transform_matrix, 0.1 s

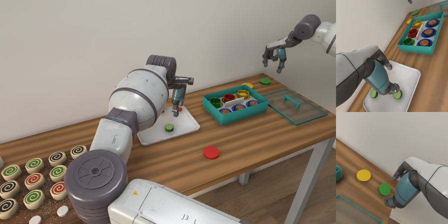R 901 -461 107, 0 0 -100, 100 0 0, 41, tips 22 15 153, 21 101 155, 9 54 92. L 843 119 100, -2 1 -100, -71 71 2, 34, tips 21 -20 154, 21 -96 155, 9 -54 93. Camera 103 528 676, 73 -36 -58, -47 -88 -5
right matrix: -0.001 1.000 0.000 0.901 1.000 0.001 -0.002 -0.461 -0.002 0.000 -1.000 0.107; gripper: 0.041; thumb: 0.022 0.015 0.153; index: 0.021 0.101 0.155; middle: 0.009 0.054 0.092
left matrix: -0.706 -0.708 -0.017 0.843 -0.708 0.706 0.008 0.119 0.006 0.017 -1.000 0.100; gripper: 0.034; thumb: 0.021 -0.020 0.154; index: 0.021 -0.096 0.155; middle: 0.009 -0.054 0.093

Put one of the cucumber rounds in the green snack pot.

right matrix: -0.001 1.000 0.000 0.901 1.000 0.001 -0.003 -0.462 -0.003 0.000 -1.000 0.107; thumb: 0.022 0.016 0.153; index: 0.021 0.100 0.155; middle: 0.009 0.054 0.093
left matrix: -0.706 -0.708 -0.005 0.841 -0.708 0.706 0.003 0.160 0.001 0.006 -1.000 0.076; gripper: 0.035; index: 0.021 -0.095 0.155; middle: 0.009 -0.054 0.092
